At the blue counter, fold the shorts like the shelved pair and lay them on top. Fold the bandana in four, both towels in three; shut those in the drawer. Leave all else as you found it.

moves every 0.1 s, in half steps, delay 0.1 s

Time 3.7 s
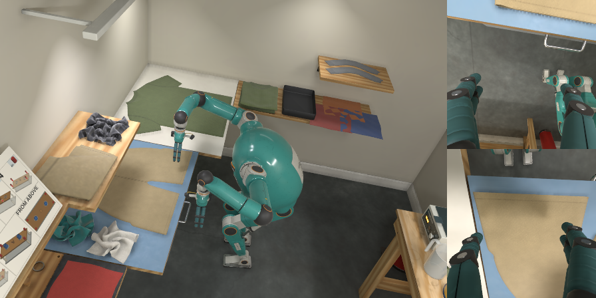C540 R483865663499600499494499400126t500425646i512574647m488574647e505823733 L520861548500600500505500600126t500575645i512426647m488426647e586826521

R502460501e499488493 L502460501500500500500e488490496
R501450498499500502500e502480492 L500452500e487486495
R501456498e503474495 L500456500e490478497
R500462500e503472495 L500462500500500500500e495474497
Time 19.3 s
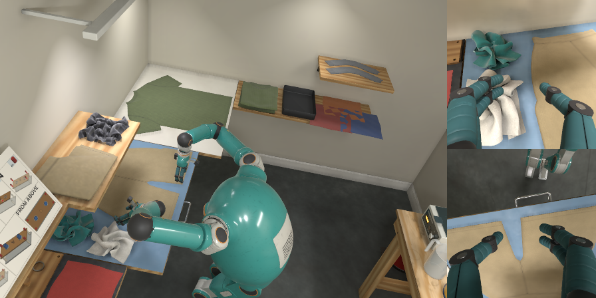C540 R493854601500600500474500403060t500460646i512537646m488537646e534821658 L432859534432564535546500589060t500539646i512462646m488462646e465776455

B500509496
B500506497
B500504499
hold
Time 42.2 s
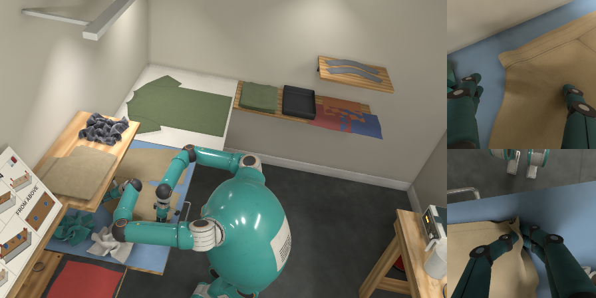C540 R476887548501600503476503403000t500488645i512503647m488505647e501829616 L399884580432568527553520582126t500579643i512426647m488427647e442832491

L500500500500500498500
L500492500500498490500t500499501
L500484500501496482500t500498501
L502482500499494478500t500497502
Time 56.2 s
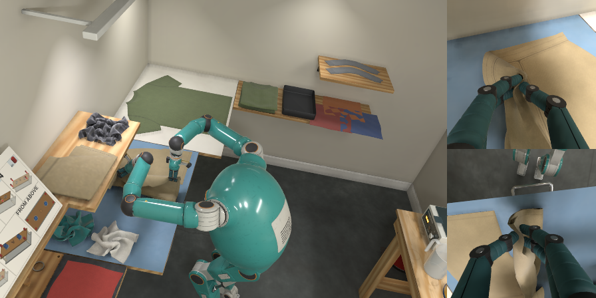C540 R484860606500600500480500402000t500488645i512503648m488505647e520816670 L414870618442574532548500587000t500504646i512493649m488483645e446826524

B513463500
L500500500 B512465500
B511466500
B511468500
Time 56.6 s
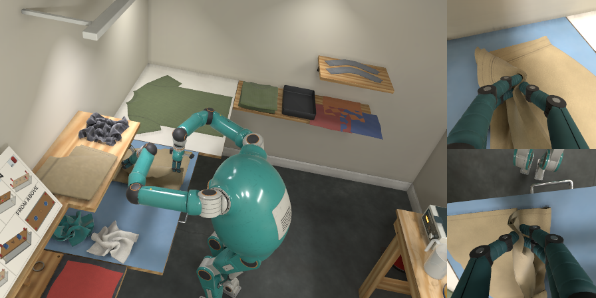C540 R487860620500600500480500402000t500488645i512503648m488505647e522816682 L416870632442575532549500587000t500504646i512493649m488483645e447826537

B510471500
B509474500
B508478500
B506482500
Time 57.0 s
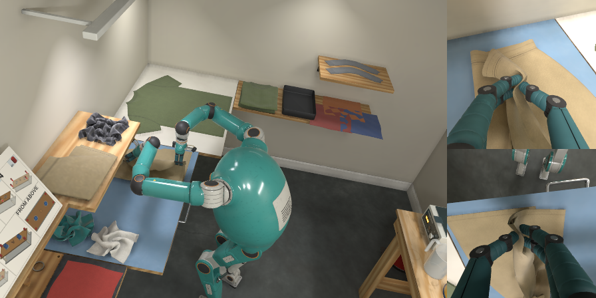C540 R489860635500600500480500402000t500488645i512503648m488505647e524816698 L419870646442575532548500587000t500504646i512492649m488483645e450827553

B504487499
B503492500
hold
hold
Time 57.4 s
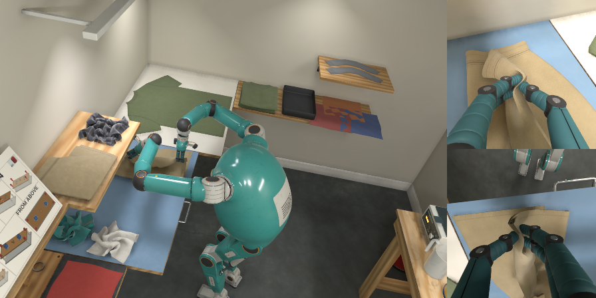C540 R489860639500600500480500402000t500488645i512503648m488505647e525816702 L419870651442575532548500587000t500504646i512492649m488483645e450826557

hold
hold
hold
hold
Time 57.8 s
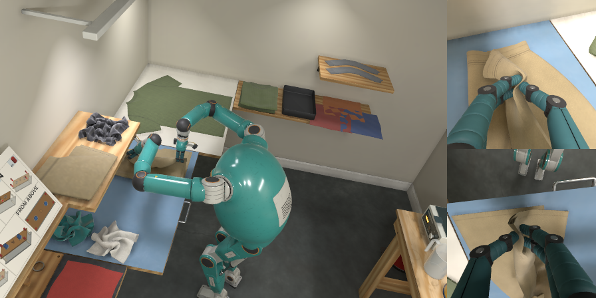C540 R489860638500600500480500402000t500488645i512503648m488505647e525816702 L419870650442575532549500587000t500504646i512492649m488483645e450827557

hold
E499500
E486504
E459513
E427523
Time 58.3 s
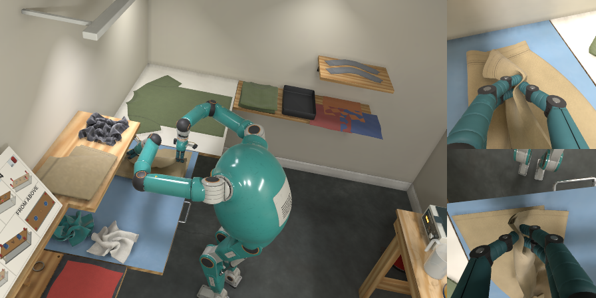C540 R489860638500600500480500402000t500488645i512503648m488505647e525816702 L419870650442575532549500587000t500504646i512492649m488483645e450827557

E404529
E401530
E419525
hold
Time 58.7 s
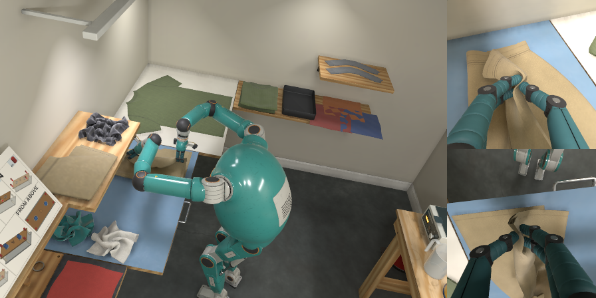C540 R489860638500600500480500402000t500488645i512503648m488505647e525816702 L419870650442575532549500587000t500504646i512492649m488483645e450827557

hold
hold
hold
hold
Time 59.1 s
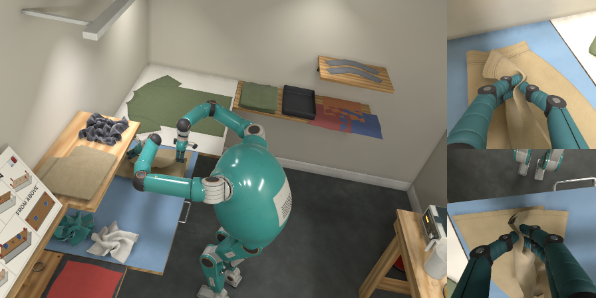C540 R489860638500600500480500402000t500488645i512503648m488505647e525816702 L419870650442575532549500587000t500504646i512492649m488483645e450827557

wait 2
R502504508 L501502502500498500500
R503508519500498500500 L500504504
R506512528500496500500 L500506509500496500500
R507516535500496500500 L500506509500492500500
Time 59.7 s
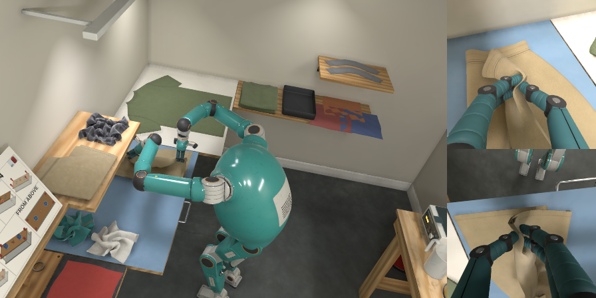C540 R490862642500600500481500402000t500488645i512503648m488505647e527817705 L419871651441575531547500588000t500504646i512492649m488483645e451827559

R507518539500496500500 L501508511500492500500
R507518539500496500500 L501508511500492500500
R507518539500496500500 L500508509501494502500
R509518538500496500500 L500508509501494502500
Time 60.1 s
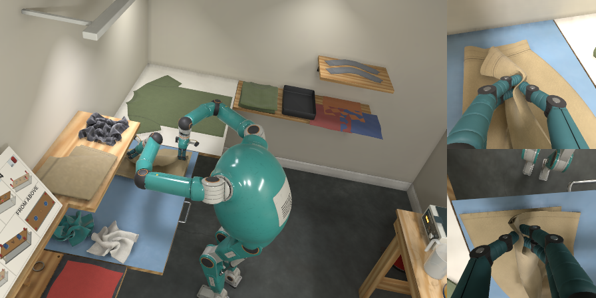C540 R491865649500600500484500401000t500488645i512503648m488505647e532819709 L419873653440575528542500591000t500504646i512492649m488483645e452828562

R508518537500496500500 L500510509500492500500
R506520537500496500500 L501510511500492500500
R507520539500496500500 L501510511498492501500
R508522537498496501500 L501510511498492501500
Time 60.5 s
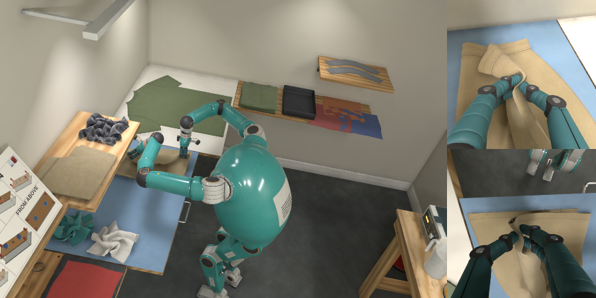C540 R493870658500600500487500401000t500488645i512503648m488505647e539821714 L419875655438574525537500593000t500504646i512492649m488483645e453829566

R507524535496496502500 L500514513497492499500
R507528535494496501500 L500518513496490500500
R506528533493496499500 L500518513496490500500
R507530530493496499500 L502518512495490498500
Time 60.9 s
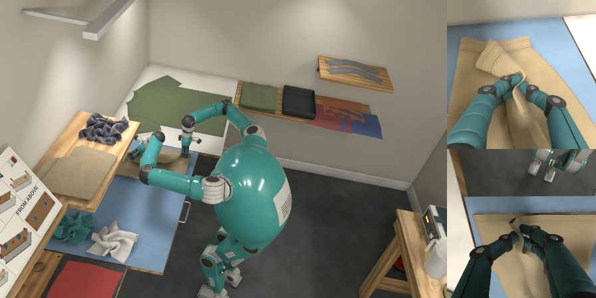C540 R495876666500600496491496401000t500488645i512503648m488505647e549824720 L419879658436575518530503595000t500504646i512492649m488483645e456831574

R507530530494496501500 L502520512495490498500
R507530530494498501500 L500518513496492500500
R504524525494498501500 L499514512496494500500
R503516519496498500500 L499510507496494500500
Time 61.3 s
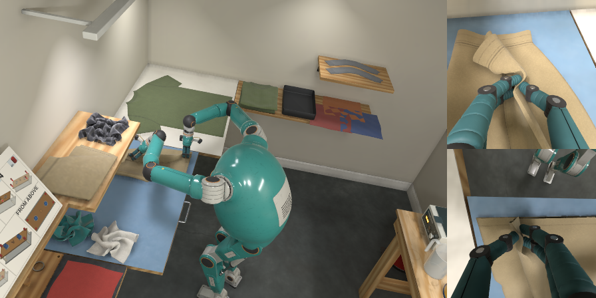C540 R496882672499600491493491401000t500488645i512503648m488505647e554826722 L420882660436576511524506597000t500504646i512492649m488483645e459832579

R502508508 L499506503
L500502500
hold
R501500502500500500500
hold
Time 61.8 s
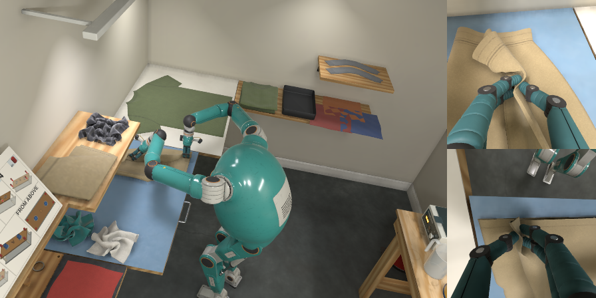C540 R496883673499599490493490401000t500488645i512503648m488505647e557827723 L420883661436576509522507597000t500504646i512492649m488483645e460832582

Rt500523488i500480489
Rt500514492i500490493m500492494 Lt500496497i500508496m500498501
Rt500497498i500509498m500509499 Lt500511500i500493498m500494502
Rt500484501i500518499m500518500 Lt500519500i500482498m500492502
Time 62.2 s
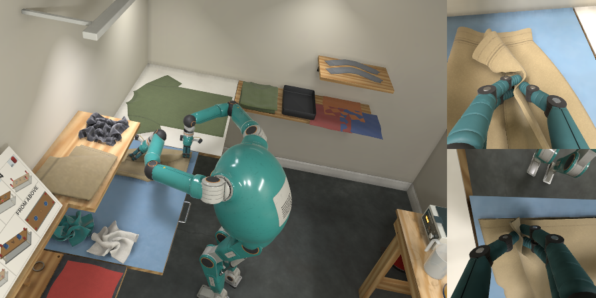C540 R496883674499599490494490401000t500489644i512505646m488507646e557827723 L420883661436576509522507597003t500506645i512492648m488481645e460832582

Rt500481502i500520500m500522501 Lt500523500i500483498m500493501
Ri500519501 Lt500515500i500486499
Rt500494500i500511500m500509500 Lt500507500
Ri500505500m500503500 Li500497500
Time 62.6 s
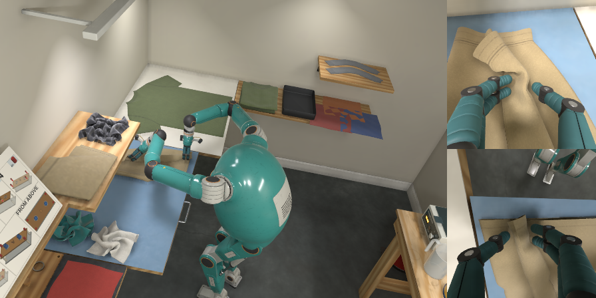C540 R496883674499599490494490401038t500471646i512525647m488527647e557827723 L420883661436576509522507597035t500527645i512475646m488475646e460832582

hold
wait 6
R502502504
R503502510
R503502514 L500496500
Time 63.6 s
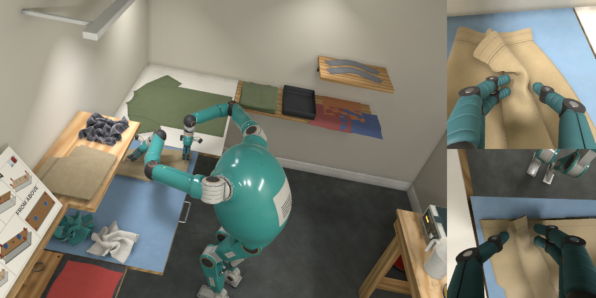C540 R496883674499599490494490401040t500471645i512528646m488528647e557827723 L420883661436576509522507597036t500528646i512474646m488474646e460832582

R501502515 L503492501
R500504513 L504490500
R502502512 L504490498
R503502514 L502488499
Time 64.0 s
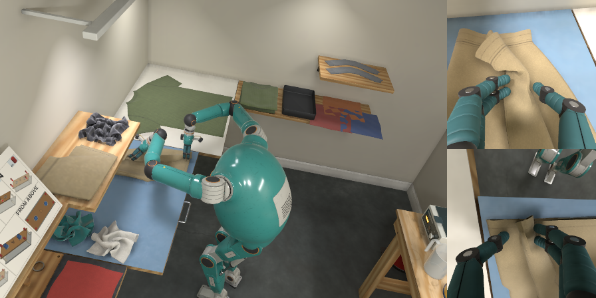C540 R496884677499599490494490401040t500471645i512528646m488528647e559826724 L420882661436576509522507597036t500528646i512474646m488474646e460831582

R503500514 L502488499
R502500512 L504490500
R502500512 L504490500
R502500512 L502490499
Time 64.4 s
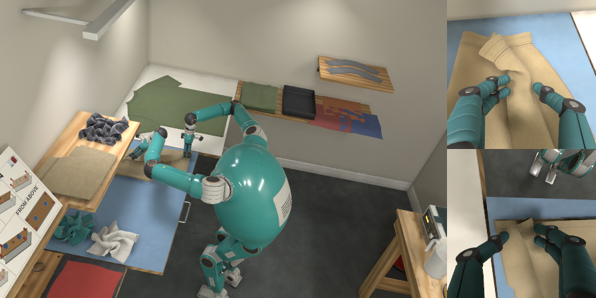C540 R497884680499599490494490401040t500471645i512528646m488528647e561826724 L421879661436576509522507597036t500528646i512474646m488474646e460830581

R502500512 L502490499
R501500515 L504490500
R501500515 L504490500
R502500512 L504490500
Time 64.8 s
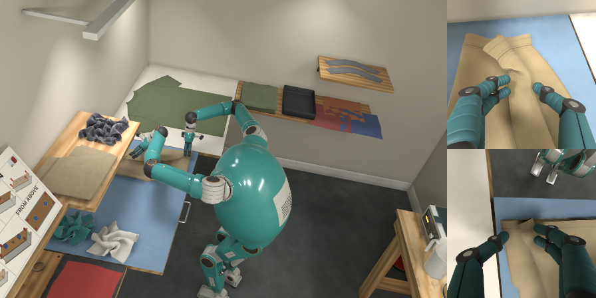C540 R497884683499599490493490401040t500471645i512528646m488528647e563825725 L422877661436576509522507597036t500528646i512474646m488474646e459829581

R502500512 L504490500
R503500514 L502490499
R503500514 L502490499
R500500513e509488504 L504490498
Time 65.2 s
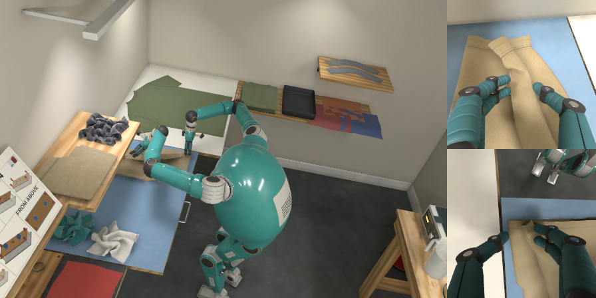C540 R498884687499599490494490401040t500471645i512528646m488528647e565825726 L422875661436576509522507597036t500528646i512474646m488474646e459828581

R500500513e505490502 L504490498
R502500512 L503490501
R503502514 L503490501
R503502514 L504492500
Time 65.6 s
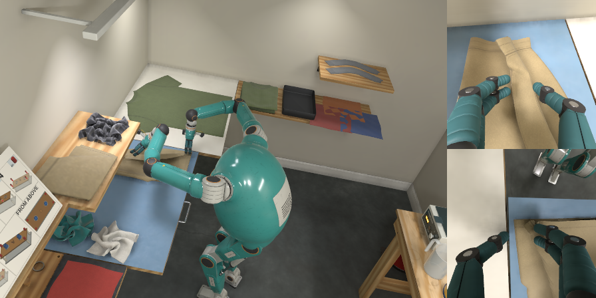C540 R498884689499599490494490401040t500471645i512528646m488528647e566823726 L423873660436576509522507597036t500528646i512474646m488474646e459827581

R502500512 L502490499
R502500508 L502492499
hold
L500500500
